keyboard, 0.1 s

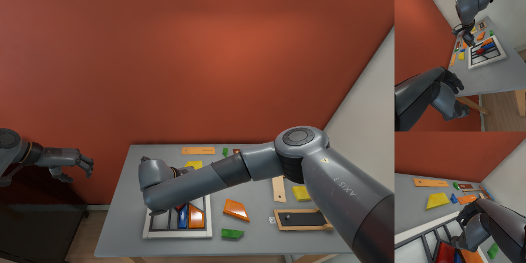R -37 609 335, 0 100 1, 84 -1 54, 35, tips 17 21 123, 26 73 125, 6 73 125, -13 40 67. L -398 531 331, 1 100 1, -88 1 -47, 37, tips 17 -20 124, 26 -74 125, 6 -74 125, -13 -40 67. Base. Camera 683, 0 70 71, 100 0 0

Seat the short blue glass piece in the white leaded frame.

R> d18 w22 e6 x1
